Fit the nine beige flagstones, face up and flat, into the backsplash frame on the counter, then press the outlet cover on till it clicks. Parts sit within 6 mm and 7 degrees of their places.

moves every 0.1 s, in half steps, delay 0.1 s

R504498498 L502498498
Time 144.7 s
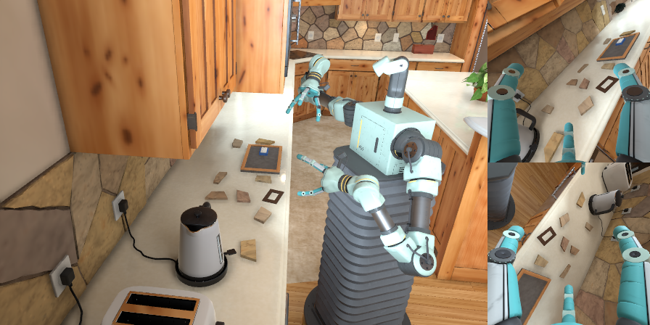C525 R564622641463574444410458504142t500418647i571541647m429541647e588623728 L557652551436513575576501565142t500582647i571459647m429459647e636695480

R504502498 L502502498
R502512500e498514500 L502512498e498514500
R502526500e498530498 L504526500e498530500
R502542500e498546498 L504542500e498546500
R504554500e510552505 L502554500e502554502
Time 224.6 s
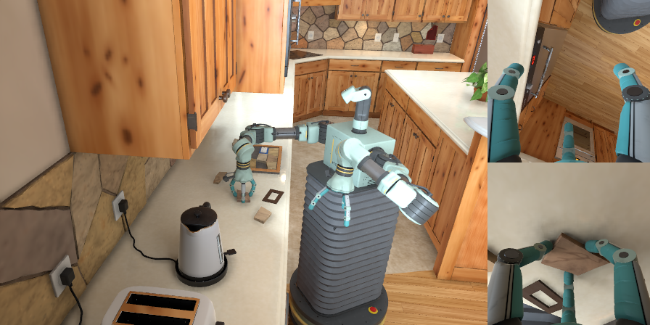C525 R499716616500600500499500600060t500463646i533519647m466519646e516667684 L581683534486598489567518572142t500582647i571459647m429459647e636653497

R502474502
R504452504
R507436514496500506500
R514438531493500514500
R522444561487500523500e501492582
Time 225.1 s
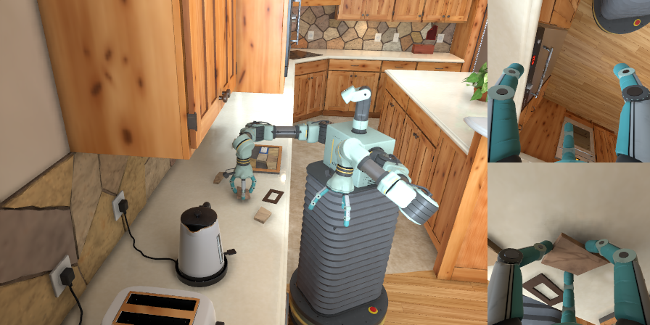C525 R500708618497600498499502600060t500463646i533519647m466519646e516661687 L581683534486598489567518572142t500582647i571459647m429459647e636653497

R533450592482502533500
R541458621482504537500
R550468637486504535500
R552478643495504524500
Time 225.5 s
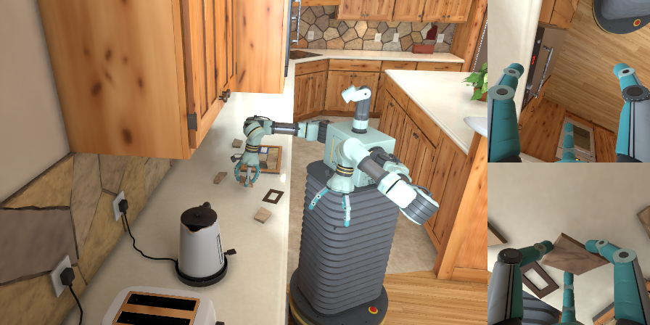C525 R504701633479597489499511599060t500463646i533519647m466519646e518661711 L581683534486598489567518572142t500582647i571459647m429459647e636653497

R552486643501504514500
R550494643508504502500
R550500643512504493500
R548506643515504477500
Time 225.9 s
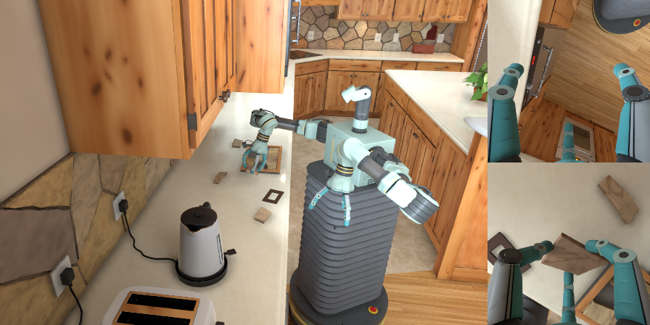C525 R513699658470595490501510599060t500463646i533519647m466519646e528660734 L581683534486598489567518572142t500582647i571459647m429459647e636653497

R546512641516504463500
R542520631512502459500
R537528614508502462500
R529534586506502472500
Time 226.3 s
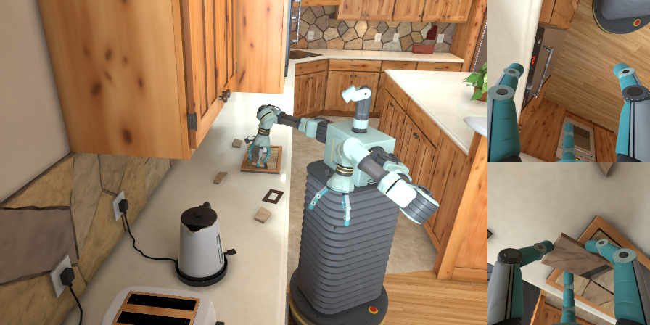C525 R522703685492600499504501600060t500463646i533519647m466519646e541661752 L581683534486598489567518572142t500582647i571459647m429459647e636653497

R521536557503502482500
R510526529
Ri488495497m512494497
hold
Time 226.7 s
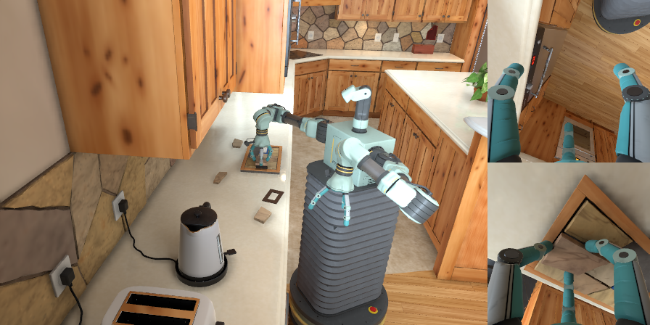C525 R524708692500600500505500600060t500463646i533519647m466519646e547663757 L580683534486598489567518572142t500582647i571459647m429459647e636653497

hold
R504496500
hold
R504498500
